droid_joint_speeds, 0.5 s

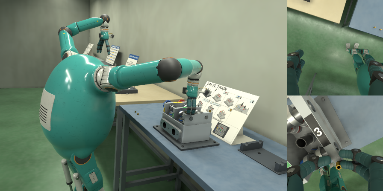R joints 76 105 -65 113 106 -86 158, 359 -435 1032, 0 0 -100, -65 -76 0, 15, tips 0 -16 129, 12 15 131, -12 17 131. L joints 166 97 -130 94 -60 111 -68, 337 428 1256, 0 0 -100, 0 -100 0, 126, tips 0 75 145, 12 -74 147, -12 -74 147. Torso joints 483. Base. Camera -558 -1203 1400, 61 76 -24, 79 -61 7

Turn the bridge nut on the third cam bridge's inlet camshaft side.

[-0.02, 0.14, 0.03, 0.24, 0.05, 0.06, 0.10, 0.90, 0.000, -0.002, 0.000, 0.000, 0.000, 0.000, 0.000, -0.006, -0.002, 0.02, 0.03, 0.01, 0.02, -0.01, 0.02, 0.01, 0.00, 0.000, 0.000, 0.000, 0.000, 0.000, 0.000, 0.000, 0.000, 0.000, 0.000, 0.001, 0.000, 0.002]
